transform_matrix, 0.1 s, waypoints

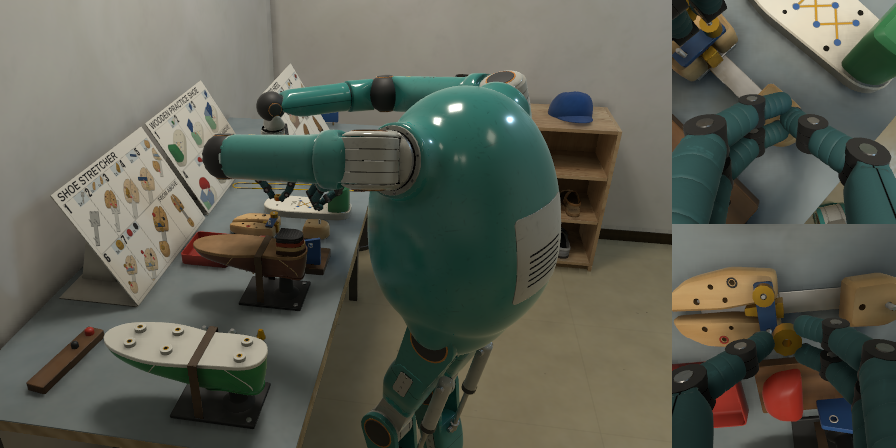R 484 52 114, -3 1 -100, -86 -51 2, 13, tips 0 -16 145, 12 15 146, -12 15 146. L 380 -2 104, 55 -16 -82, -29 -96 0, 0, tips 0 6 145, 12 -3 146, -12 -3 146. Base. Camera -641 1038 834, 60 -64 -48, -73 -68 0
right matrix: 0.505 -0.862 -0.035 0.484 -0.863 -0.506 0.010 0.052 -0.026 0.025 -0.999 0.114; gripper: 0.013; thumb: 0.000 -0.016 0.145; index: 0.012 0.015 0.146; middle: -0.012 0.015 0.146
left matrix: 0.788 -0.286 0.546 0.380 -0.238 -0.958 -0.159 -0.002 0.569 -0.005 -0.823 0.104; gripper: 0.000; thumb: 0.000 0.006 0.145; index: 0.012 -0.003 0.146; middle: -0.012 -0.003 0.146
base: 0.000 0.000 0.000

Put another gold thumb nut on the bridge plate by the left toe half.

right matrix: 0.606 -0.794 -0.041 0.488 -0.794 -0.607 0.012 0.077 -0.035 0.025 -0.999 0.089; gripper: 0.000; thumb: 0.000 -0.011 0.143; index: 0.012 0.012 0.145; middle: -0.012 0.010 0.145
left matrix: 0.787 -0.286 0.547 0.380 -0.237 -0.958 -0.160 -0.002 0.570 -0.004 -0.822 0.105; thumb: 0.000 0.003 0.144; index: 0.012 -0.001 0.146; middle: -0.012 -0.001 0.145
